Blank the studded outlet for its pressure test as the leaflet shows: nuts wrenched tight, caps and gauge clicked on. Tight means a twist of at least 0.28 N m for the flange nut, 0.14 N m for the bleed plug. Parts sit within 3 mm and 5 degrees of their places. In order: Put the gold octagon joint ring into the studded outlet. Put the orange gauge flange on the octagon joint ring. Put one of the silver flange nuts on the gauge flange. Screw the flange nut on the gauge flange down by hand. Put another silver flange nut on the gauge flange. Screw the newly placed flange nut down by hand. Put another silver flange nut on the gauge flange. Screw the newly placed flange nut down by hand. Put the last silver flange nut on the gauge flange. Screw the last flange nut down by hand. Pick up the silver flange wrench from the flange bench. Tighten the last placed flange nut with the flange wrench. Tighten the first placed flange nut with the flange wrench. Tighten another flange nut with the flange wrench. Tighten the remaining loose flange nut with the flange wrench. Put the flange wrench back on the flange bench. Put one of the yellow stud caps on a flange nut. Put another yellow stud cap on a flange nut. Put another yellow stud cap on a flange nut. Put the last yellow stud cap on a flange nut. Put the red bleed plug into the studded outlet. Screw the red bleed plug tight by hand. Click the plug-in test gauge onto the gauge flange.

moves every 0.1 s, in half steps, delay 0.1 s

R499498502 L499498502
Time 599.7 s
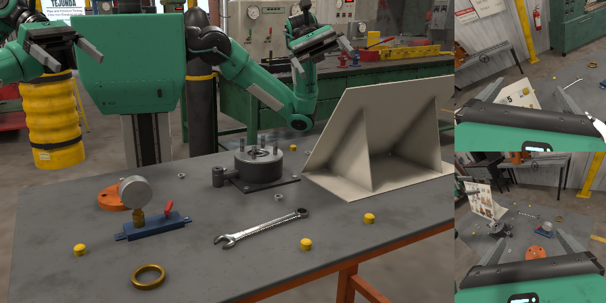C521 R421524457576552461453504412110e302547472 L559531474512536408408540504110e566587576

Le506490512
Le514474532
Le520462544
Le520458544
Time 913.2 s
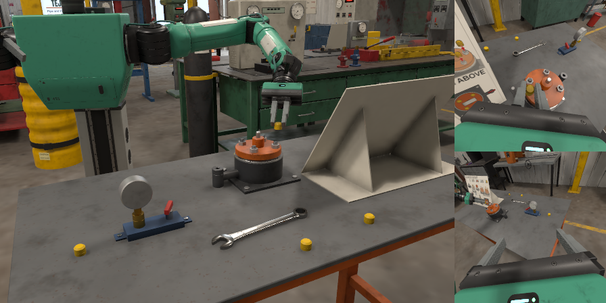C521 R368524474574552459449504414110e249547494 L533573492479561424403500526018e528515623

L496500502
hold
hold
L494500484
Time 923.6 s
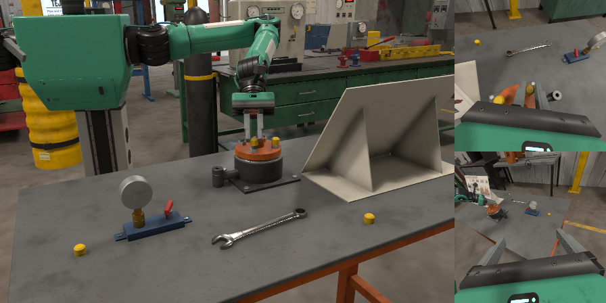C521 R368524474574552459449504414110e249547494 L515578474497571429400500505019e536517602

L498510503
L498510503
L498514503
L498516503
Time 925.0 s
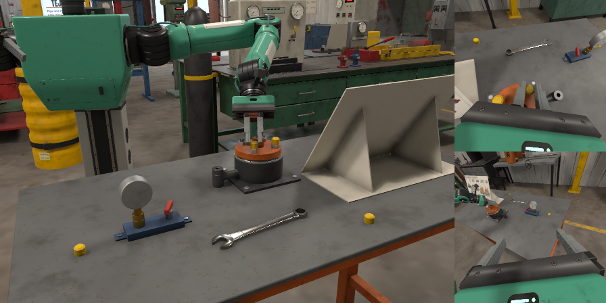C521 R368524474574552459449504414110e249547494 L515580474496571429400500505019e536517602

hold
hold
hold
L498494503
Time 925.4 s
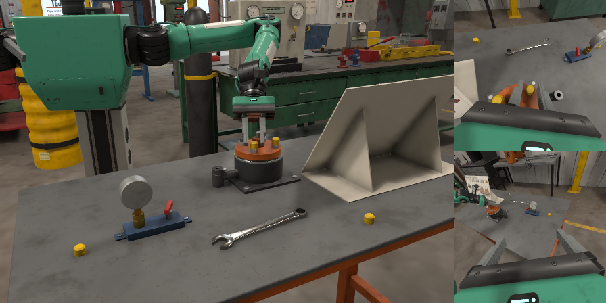C521 R368524474574552459449504414110e249547494 L516580474496571429400500505030e536517601

L498470511
L496444514
L487422505500502500500
L473416489500504500500
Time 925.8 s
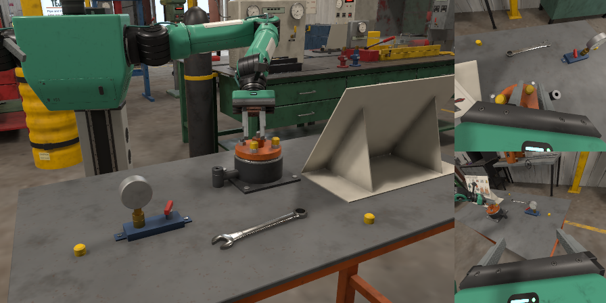C521 R368524474574552459449504414110e249547494 L515575476496571429400500505030e535516604

L446432459503504499500
L417454430504508501512
L403474415510522499500
L397486416514534497500
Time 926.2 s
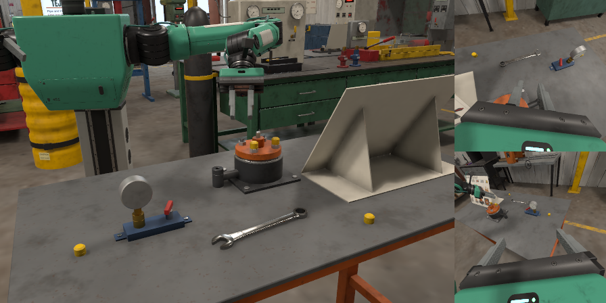C521 R368524474574552458449504414110e249547494 L507562470494572430400500508031e538519594

L395492420517540497500e504534346
L395494420516538494500e489524341
L398496419513534495500
L397500421512532493500
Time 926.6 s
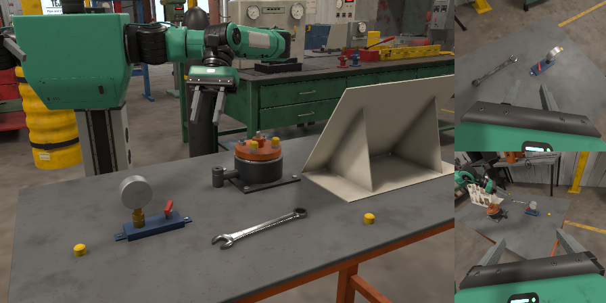C521 R368524474574552459449504414110e249547494 L483559450479580444406500535042e539527562

L399500420512532493500
L399504420512532493500
L403510423511532491500
L403518423512534489500
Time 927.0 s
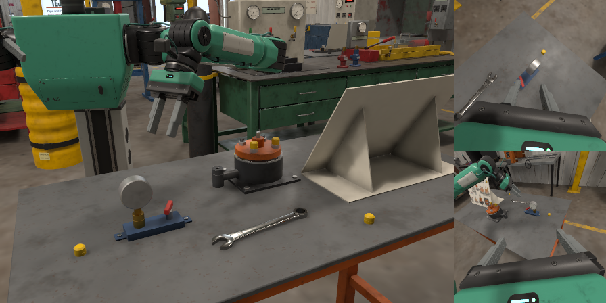C521 R368525473574552459449504414110e249547494 L462560432470586458418499557042e529531531

L406530425511538488500e412502380
L409542427511538488500e403504389
L419560431506526492500e409516410
L427576436501512496500
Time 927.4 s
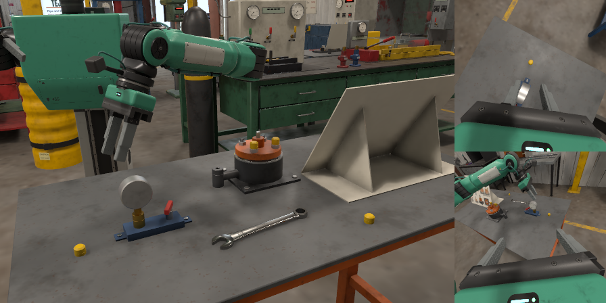C521 R367525473574552458449504414110e249547494 L441566415469592475436499577042e510531506

L446588452499504497500
L462590467
L479576481498500499500
L491554492
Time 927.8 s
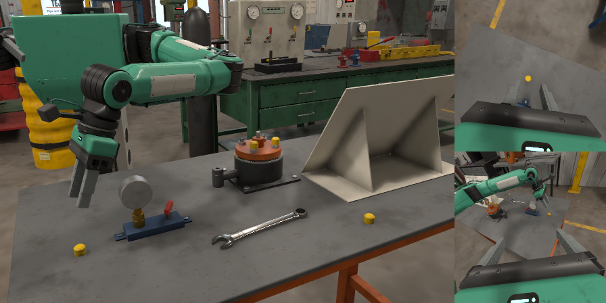C521 R367525473574552459449504414110e249547494 L429582405469593479442499581042e496538495

L501526498
L502506501
hold
hold
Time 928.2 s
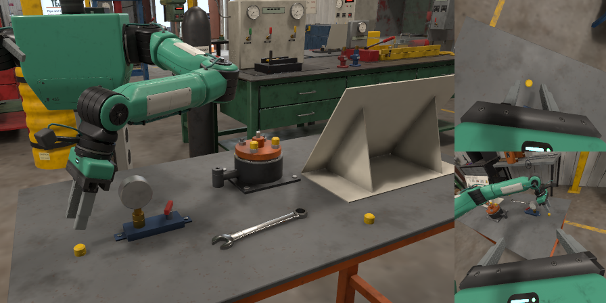C521 R367524474574552459449504414110e249547494 L427592403470593478442500581042e494541494

hold
hold
L503498502
hold
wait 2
